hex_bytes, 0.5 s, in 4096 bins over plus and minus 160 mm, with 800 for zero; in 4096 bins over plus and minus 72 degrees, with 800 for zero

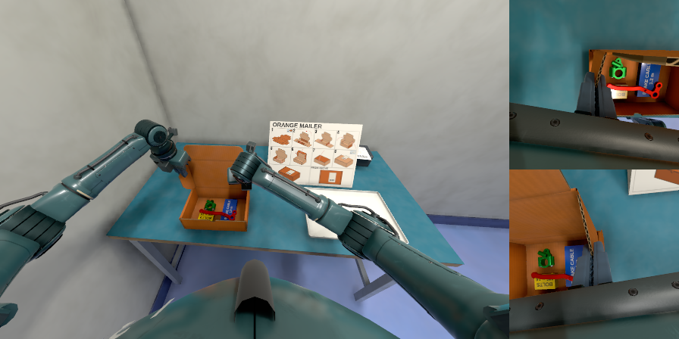R -31 444 434, -5 81 58, 100 0 7, 2. L -268 437 463, 6 97 25, 97 1 -26, 2. Base. Head 0 42. Camera 629, 0 67 74, 100 0 0

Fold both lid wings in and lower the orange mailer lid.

79B72980A704879969FFB7998A482186D87B64DFFF800800800800800
